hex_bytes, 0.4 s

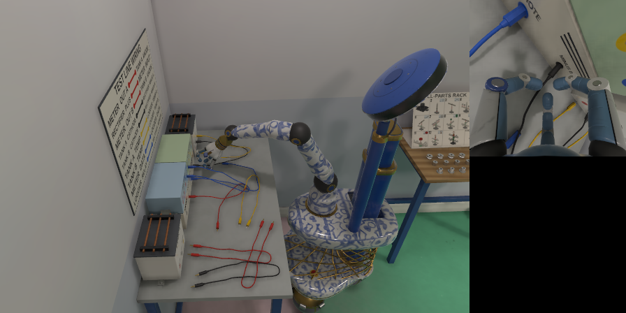R -199 1083 1300, -63 77 7, -30 -33 90, 20, tips 0 -18 132, 16 9 133, -15 9 132. Base. Camera 1134, -2 63 78, 100 3 0

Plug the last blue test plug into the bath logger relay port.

56275047E7B17398FCD5D8008008007F47F07FB8008008007FC8017FF
